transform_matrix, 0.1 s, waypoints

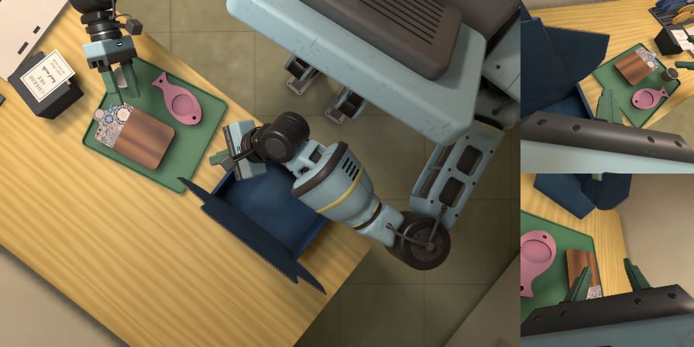R 522 -322 166, 61 70 -37, 46 7 88, 58. L 511 -80 171, 57 -44 -70, -61 -79 0, 0. Base. Camera 454 22 1015, 3 -1 -100, -61 79 -2
right matrix: -0.645 0.463 0.608 0.522 0.710 0.069 0.701 -0.322 0.282 0.884 -0.373 0.166; gripper: 0.058
left matrix: 0.555 -0.610 0.565 0.511 -0.425 -0.792 -0.438 -0.080 0.715 0.003 -0.699 0.171; gripper: 0.000
base: 0.000 0.000 0.000

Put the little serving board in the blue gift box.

right matrix: -0.627 0.323 0.709 0.516 0.776 0.177 0.605 -0.326 0.070 0.930 -0.362 0.142
left matrix: 0.570 -0.596 0.565 0.525 -0.425 -0.803 -0.418 -0.148 0.703 -0.001 -0.711 0.148
